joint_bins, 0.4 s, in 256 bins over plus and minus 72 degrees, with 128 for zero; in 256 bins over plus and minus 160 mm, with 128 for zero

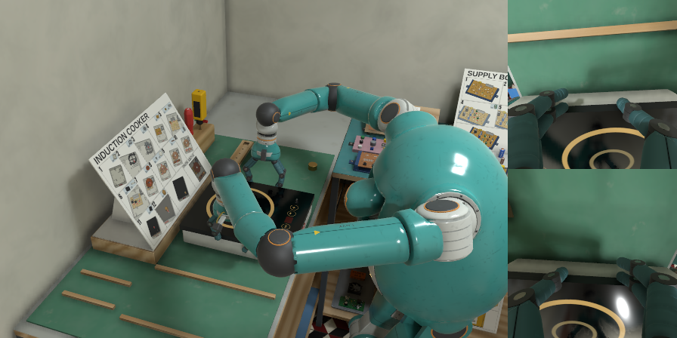R joints 52 72 -36 116 -96 91 59, 417 -279 71, 3 11 -99, -99 14 -1, 70, tips 0 -44 145, 12 43 147, -12 43 146. L joints 91 33 -69 83 -92 88 47, 488 5 78, -4 -8 -100, 93 -36 -1, 71, tips 0 45 146, 12 -43 147, -12 -43 147. Torso joints 470. Base. Camera 366 1004 976, 5 -83 -55, -100 -7 1

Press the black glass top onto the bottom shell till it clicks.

127 127 127 127 127 127 127 112 128 128 128 128 128 128 128 128 128 127 127 127 127 127 127 128 139 128 127 128 128 128 128 128 129 128 128 128 128 128
